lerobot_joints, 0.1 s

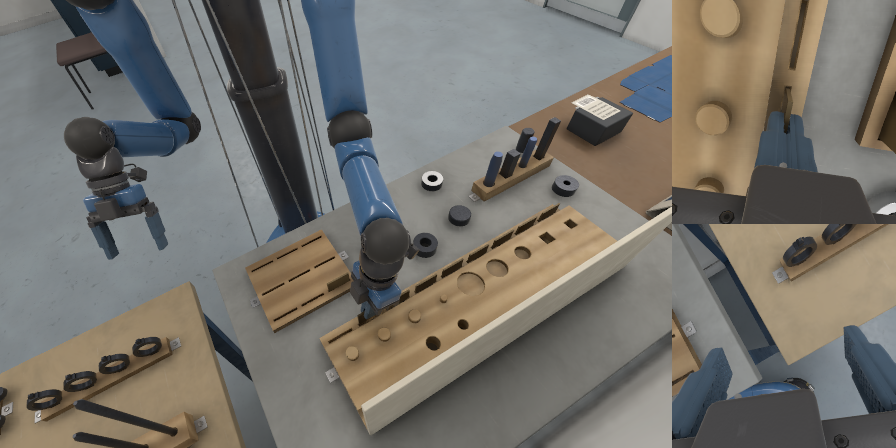R joints 11 -12 142 6 -100 -9, 416 -261 205, 50 0 -87, 0 -100 0, 94. L joints 1 22 79 10 -98 -69, 584 187 69, 6 -16 -98, -94 -34 0, 3. Torso joints 781. Base. Camera 886 148 760, -62 0 -79, 15 98 -11
{"right_j1.pos": 11.5, "right_j2.pos": -11.9, "right_j3.pos": 141.8, "right_j4.pos": 5.8, "right_j5.pos": -100.4, "right_j6.pos": -8.9, "right_grip.pos": 100, "left_j1.pos": 0.9, "left_j2.pos": 22.3, "left_j3.pos": 78.9, "left_j4.pos": 9.6, "left_j5.pos": -97.7, "left_j6.pos": -69.3, "left_grip.pos": 3, "t1.pos": 781.4, "forward.pos": 0.0, "left.pos": 0.0, "turn_left.pos": 0.0}

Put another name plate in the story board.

{"right_j1.pos": 11.5, "right_j2.pos": -11.9, "right_j3.pos": 141.8, "right_j4.pos": 5.8, "right_j5.pos": -100.4, "right_j6.pos": -8.9, "right_grip.pos": 100, "left_j1.pos": 0.9, "left_j2.pos": 22.3, "left_j3.pos": 77.9, "left_j4.pos": 9.6, "left_j5.pos": -96.7, "left_j6.pos": -69.5, "left_grip.pos": 0, "t1.pos": 781.4, "forward.pos": 0.1, "left.pos": -0.1, "turn_left.pos": 0.0}
